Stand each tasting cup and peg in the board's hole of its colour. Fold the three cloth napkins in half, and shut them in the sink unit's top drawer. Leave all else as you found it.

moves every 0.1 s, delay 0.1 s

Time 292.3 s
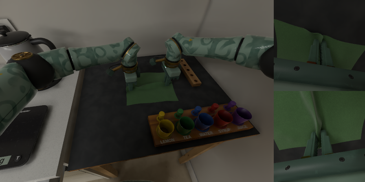C550 R540611356500600499482501598010e585536305 L494612348500600500483500598005e434547307 E500550

R501504499499500500495 L499504501
hold
hold
L499503501
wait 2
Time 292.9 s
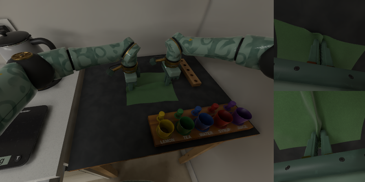C550 R540611356500600499482501598009e585536305 L494612348500600500483500598005e434547307 E500550

hold
hold
hold
L499504502
hold
L499503501
hold
hold
hold
hold
L499504502
hold
L499503502
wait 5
L499504501
hold
L499503502
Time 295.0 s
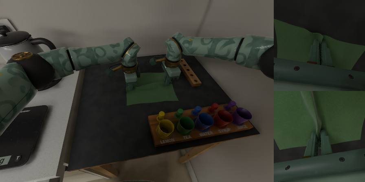C550 R540611356500600499482501598009e585536305 L494612348500600500483501598005e434547307 E500550

hold
hold
hold
hold
L499504501
hold
L499503501
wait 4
L499504502
hold
L499503501
hold
hold
hold
L499504502
hold
L499503501
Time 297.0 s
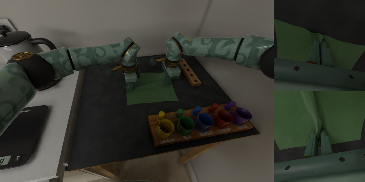C550 R540611356500600499482501598009e585536305 L494612348500600500483500598005e434547307 E500550

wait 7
L500500500
hold
L500500501500500500495
hold
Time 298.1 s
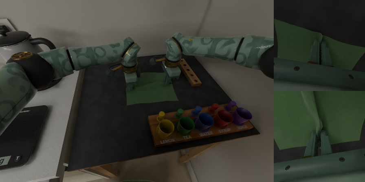C550 R540611356500600499482501598009e585536305 L494611347500600500483500598003e434547306 E500550

hold
hold
L500500500500500500511
hold
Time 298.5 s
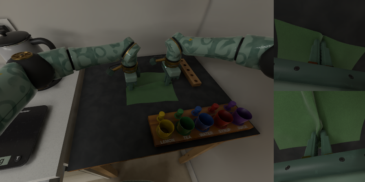C550 R540611356500600499482501598009e585536305 L494611348500600500483500598004e434547306 E500550

hold
hold
L500500500500500500493
L500500500500500500493
hold
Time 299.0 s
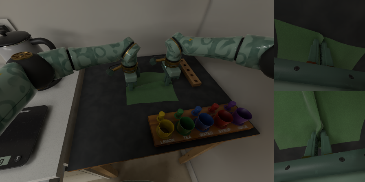C550 R540611356500600499482501598009e585536305 L494611348500600500483500598003e434547306 E500550

L500500500500500500495
hold
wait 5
R501500498 L500498500
R501496498500500499500 L500495501
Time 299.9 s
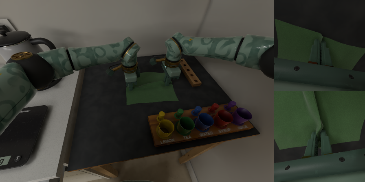C550 R540611356500600499482501598009e585536305 L493611348500600500483500598002e434547306 E500550

R501489499 L500488501500499501500
R500482500 L500482499
R500479499 L500480498500500500500
R500480499 L500480500
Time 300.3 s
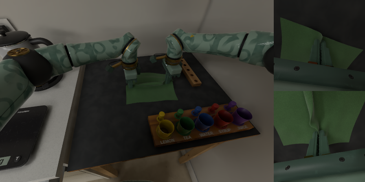C550 R540607356501600499482501598002e585533304 L493607348499600500482500598002e434544306 E500550

R500480500500501500500 L500480500
R500480500 L500480500
R500480499 L500480499
R500480499 L500480499
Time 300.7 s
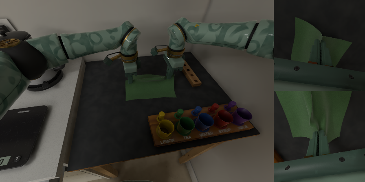C550 R540598356501600499483501599002e586528303 L493598348500600500482500598002e433538307 E500550

R500480499 L500481499
R500481500 L500480500
R499480499 L500480499500501500500
R499480498 L500480498
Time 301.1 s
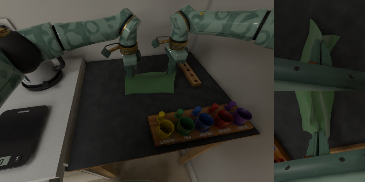C550 R540589356500600499483501599002e586523303 L493589348500600500482500598002e433533307 E500550

R498481496 L498481497
R497481495500501500500 L497482495
R495482492500502500500 L495482494500501500500
R494484490501502500500 L494484492500502500500
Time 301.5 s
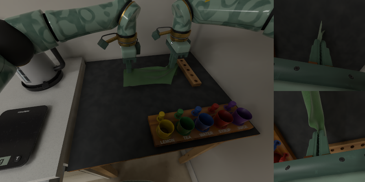C550 R539581354500600499483501599002e586518302 L493581347500600500483500599002e432528306 E500550

R493486487500502500500 L493486491500503500500
R493488486500503500500 L492487491500503500500
R492490485500503500500 L491489490499503500500
R491490484500503500500 L491490489499503500500
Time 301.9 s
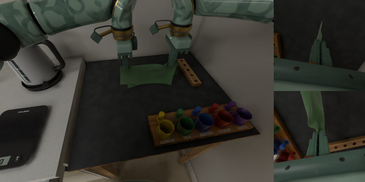C550 R536574349501600500487500599002e588514300 L489574343500600501487499599002e428524305 E500550

R490490484500503500500 L490491488500503500500
R490491484499503500500 L490491487500503500500
R491491484499503500500 L491491488
R491491484500503500500 L491491489499502501500
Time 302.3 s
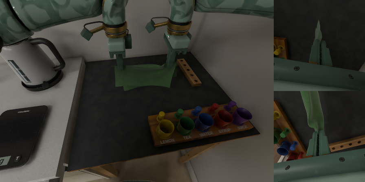C550 R532570342501600499492501600002e588511299 L485570338500600500491500600002e422521303 E500550

R491491484500503501500 L491491488500503501500
R490491484500503501500 L490491488500503500500
R491492484500502500500 L491492489500503500500
R492493486500502500500 L492493490499503500500
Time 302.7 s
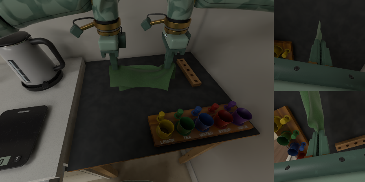C550 R528566336500600499496501600002e589509298 L481566333500600500495500600002e416519301 E500550

R494494490 L494494492499502500500
R496496493499501500500 L497496495500501500500
R498498496 L499498498
L499499499
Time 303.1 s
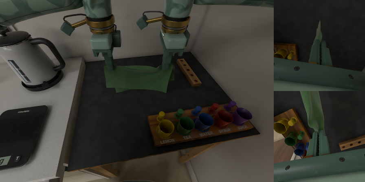C550 R526564331500600499499501600002e588507297 L478564330500600500498500600002e413518300 E500550

hold
hold
hold
hold
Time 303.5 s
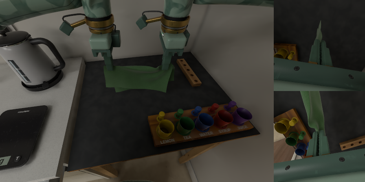C550 R525564331500600499499501600002e588507297 L478564330500600500498500600002e413518300 E500550

hold
hold
hold
hold
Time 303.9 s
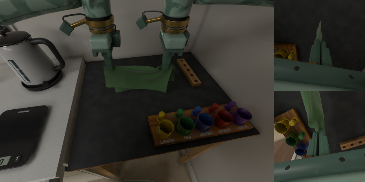C550 R525564331500600499499501600002e588507297 L478564330500600500498500600002e413518300 E500550

R496501497501500500500 L497500498500501500500
R492502495 L493501495
R487503492 L487503492
R483504490 L483504490
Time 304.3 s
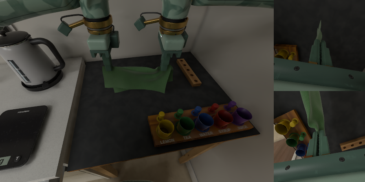C550 R524564330501600500499500600002e587507298 L477564329500600500499500600002e411518299 E500550

R481505489501501501500 L482505489
R482505489 L482505489
R482505489 L482505489499501500500
R481505489 L482505489
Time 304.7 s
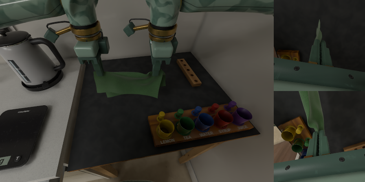C550 R516567325500600500500500600002e583508300 L469566325500600500499500600002e403520295 E500550

R482505489 L482505490
R482505488 L482504490
R482505488 L482504489
R482505489 L482505489
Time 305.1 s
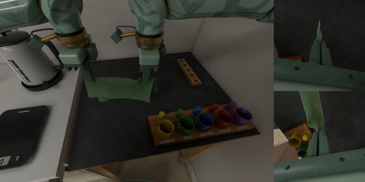C550 R507569320500600500500500600002e575510302 L460569320500600500500500600002e393522289 E500550

R482507491 L482507491
R483510494 L483510495500501500500
R488513501 L488514501
R493516507 L493516506
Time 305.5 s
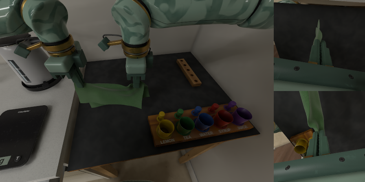C550 R500573317500600500500500600002e570511303 L453572317500600500500500600002e388524285 E500550

R498517510 L497516510
R500516513 L499516513
R501515514 L500515514
R501514515 L500515515
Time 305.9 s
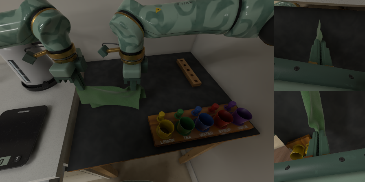C550 R498580321500600500500500600002e567516305 L451580321500600499501501600002e388528286 E500550

R500514515 L500514515
R500514515 L501513516
R501513516 L501513516
R501513517 L500513516
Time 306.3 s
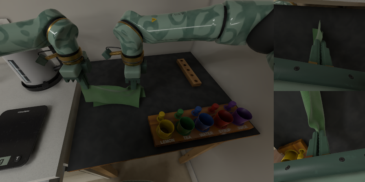C550 R498587328500600500500500600002e565520306 L451586328500600499501501600002e390531288 E500550

R500512516 L500513516
R500513516 L500513516
R501513516501500500500 L500513516
R501513516 L500513516
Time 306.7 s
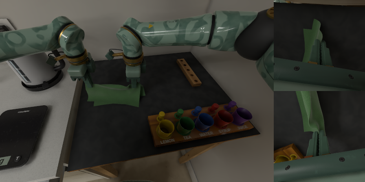C550 R498593336500600500500500600002e563525307 L451593336500600499501501600002e394534291 E500550

R500513516 L501513516
R500512516 L500514516
R500512516 L500513516
R500513516 L500512516
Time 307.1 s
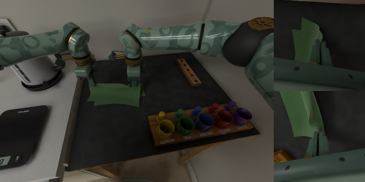C550 R498599343500600500500500600002e559529307 L451599343500600499501501600002e398537294 E500550

R501513516 L500513516
R501511516 L500512516501500501500
R500510516 L500511515
R500509515 L500509515
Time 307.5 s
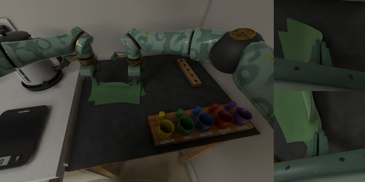C550 R499605350500600500500500600002e554534307 L451605350500600499500501600002e403540297 E500550

R500507511 L500506512
R500504507 L501504507
hold
L500500500
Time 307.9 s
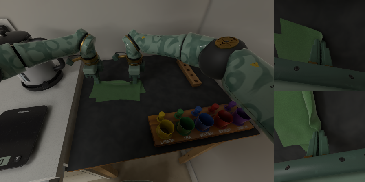C550 R498608356500600500500500600002e549538307 L451608356500600500500500600002e407542299 E500550

R500499500
hold
hold
R500499499500500499520 L500498499500500499520
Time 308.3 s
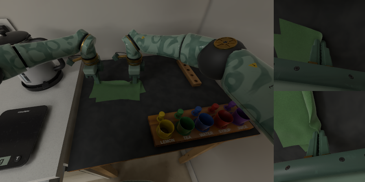C550 R498608356500600500500500600002e549538307 L451608356500600500501500600002e407542299 E500550

R501498499 L500497499
R500497500 L500497500
R500495500 L501496500
R500489499 L501490499
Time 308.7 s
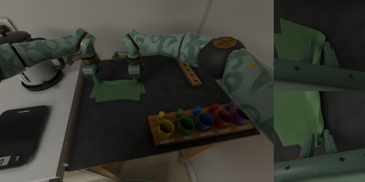C550 R498608356500600500500500600022e548537307 L451608356501600500500500600022e407542299 E500550

R500482498 L500484499
R501480497 L499481498
R501482494 L499482496500499500500
R501488488 L497487491498499500500
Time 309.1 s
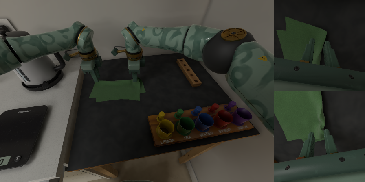C550 R499600355500600501500499600022e550533307 L451601356500600500500500600022e406539299 E500550

R502495482 L496492485495500500500
R502499480 L495498481494500500500
R502502480500500500478 L495501480494500500478
R501503480 L494503481494500500500
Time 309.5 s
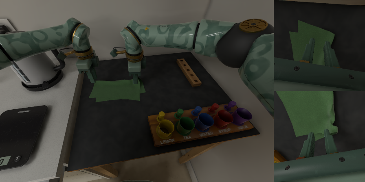C550 R499598348501600501500499600022e556529307 L449598349501600493500507600022e403537297 E500550

R501503479 L494504481495500500500
R502505480 L495505481494500500500
R502507481 L496507482494500500500
R502511484 L496511486
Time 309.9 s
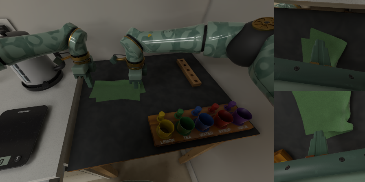C550 R500601338501600501500499600000e563529308 L447601340501599484500516599000e398538295 E500550

R501514487 L497514489
R501516491 L498515492
R501516494499500501500 L499514494
R501512496 L500511496
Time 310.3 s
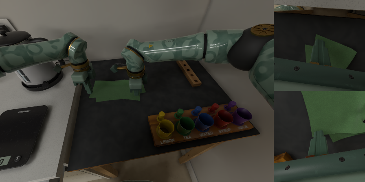C550 R501607334501600501500499600000e564531308 L446607336501599483500517599000e397541293 E500550

R500508497500500500500 L500506498
L500503498
R500500499
hold
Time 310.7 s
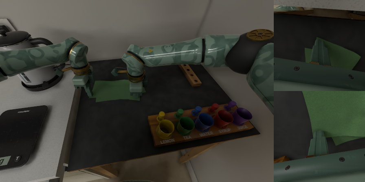C550 R501610333500600500500500600000e564534308 L446610336501599483500517599000e396543293 E500550

hold
L500499500
R500500499 L500500500
R500501499 L500501499
R500502500 L500501499
R500502500 L500501499
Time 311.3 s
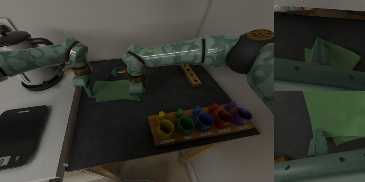C550 R501610333500600500500500600000e564534308 L446610336501599483500517599000e396543293 E500550

L500501499
R500501499 L500501499
R500501499 L500501499
R500502499 L500501499
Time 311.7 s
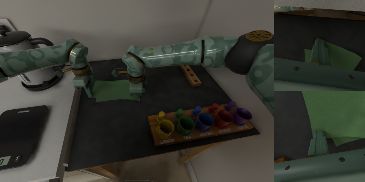C550 R501611333500600500500500600000e564535308 L446611335501599483500517599000e396543293 E500550

L500502500
L500502499
R500502498 L500502497
R500502496 L500502495
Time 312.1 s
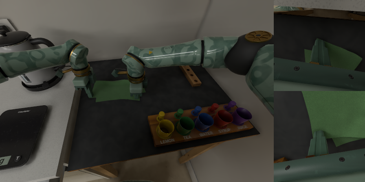C550 R501611333500600501500499600000e564535308 L445611335501599484500516599000e396543293 E500550

R500502492 L500501492499500500500
R500501489 L500501488
R500501487 L500501485
R500501487 L500500485
